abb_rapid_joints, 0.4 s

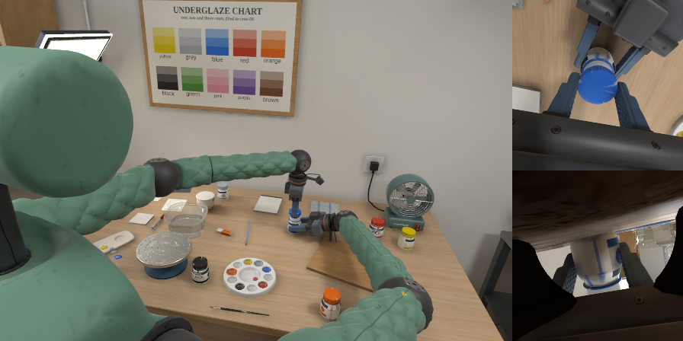R joints 67 20 -75 49 -38 60 -90, 1014 -3 778, 1 94 -35, -100 1 0, 52. L joints 82 11 -86 53 82 -87 145, 1013 -1 843, 0 0 -100, -97 -23 0, 46. Torso joints 608. Base. Camera -60 -326 1501, 83 38 -40, 43 -90 2
T_ROB_R: MoveAbsJ [66.8,20.1,-75.5,49.0,-38.4,60.0,-90.5], vmax, fine, tool0;
T_ROB_R: g_MoveTo 51.7;
T_ROB_L: MoveAbsJ [82.4,10.7,-85.6,52.8,81.8,-87.0,145.3], vmax, fine, tool0;
T_ROB_L: g_MoveTo 45.9;
Set_torso [607.6];
Set_base [0.0,0.0,0.0];

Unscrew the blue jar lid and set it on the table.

T_ROB_R: g_MoveTo 42.1;
T_ROB_L: MoveAbsJ [82.4,10.8,-85.6,53.1,81.8,-87.1,145.4], vmax, fine, tool0;
T_ROB_L: g_MoveTo 36.3;
Set_base [0.0,-0.1,0.0];
